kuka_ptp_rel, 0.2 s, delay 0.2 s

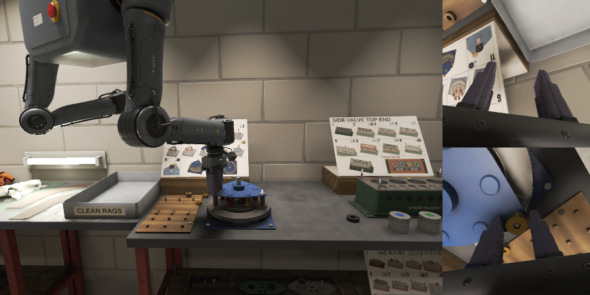R joints -16 3 8 104 -65 -85 -31, 298 -236 117, 1 0 -100, -100 2 -1, 36. L joints -17 11 -20 128 36 -89 -21, 366 198 259, 32 -5 -95, 14 99 0, 52. Torso joints 672. Base. Camera -397 -722 419, 82 54 -18, 55 -84 -2

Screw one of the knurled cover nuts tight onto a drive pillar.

R: PTP_REL {A1 0.04, A2 0.16, A3 -0.13, A4 -0.10, A5 0.10, A6 0.11, A7 0.05}
R: GRIP(0.4)
L: PTP_REL {A1 0.03, A2 0.01, A3 -0.06, A4 -0.02, A5 0.00, A6 0.01, A7 0.05}
